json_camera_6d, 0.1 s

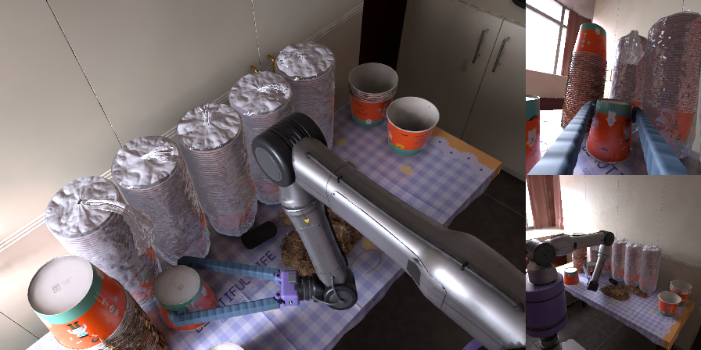R -213 303 1176, -100 4 9, 2 -78 63, 123. Camera 1181, -10 -62 -78
{"arm": {"position": [-0.213, 0.303, 1.176], "rotation": [-0.092, -0.625, -0.775, 0.022, -0.780, 0.626], "gripper": 0.123}}

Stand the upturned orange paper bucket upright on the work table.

{"arm": {"position": [-0.210, 0.302, 1.172], "rotation": [-0.087, -0.644, -0.760, 0.025, -0.764, 0.645], "gripper": 0.120}}
